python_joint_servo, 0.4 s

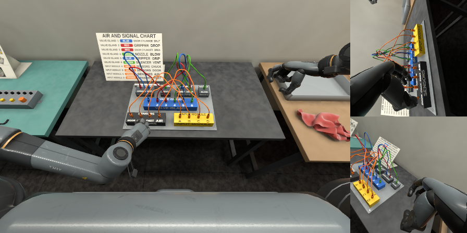R joints 109 113 -121 116 118 -37 -6, 509 -392 323, -6 24 -97, 96 29 1, 21, tips 17 21 108, 26 72 109, 6 43 75, -13 40 66. L joints 60 73 -123 139 -32 -73 70, 391 167 161, 52 42 -74, -68 73 -6, 42, tips 17 -17 123, 26 -76 125, 6 -76 125, -15 -76 121. Torso joints 772. Base. Head 0 57. Camera 120 -1 713, 54 0 -84, 0 -100 0
right.servo_j([1.898, 1.975, -2.104, 2.022, 2.067, -0.652, -0.101])
right.gripper.move(0.021)
right.move_thumb(0.017, 0.021, 0.108)
right.move_index(0.026, 0.072, 0.109)
right.move_middle(0.006, 0.043, 0.075)
right.move_ring(-0.013, 0.040, 0.066)
left.servo_j([1.049, 1.272, -2.152, 2.420, -0.551, -1.279, 1.219])
left.gripper.move(0.042)
left.move_thumb(0.017, -0.017, 0.123)
left.move_index(0.026, -0.076, 0.125)
left.move_middle(0.006, -0.076, 0.125)
left.move_ring(-0.015, -0.076, 0.121)
torso.move(0.772)
base.move(0.000, 0.000, 0.000)
head.move(-0.001, 0.999)

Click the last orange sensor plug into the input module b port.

right.servo_j([1.897, 1.970, -2.103, 1.996, 2.111, -0.669, -0.158])
right.move_index(0.026, 0.073, 0.109)
right.move_ring(-0.013, 0.041, 0.067)
left.servo_j([1.049, 1.272, -2.152, 2.420, -0.551, -1.281, 1.218])
left.gripper.move(0.043)
left.move_thumb(0.017, -0.017, 0.124)
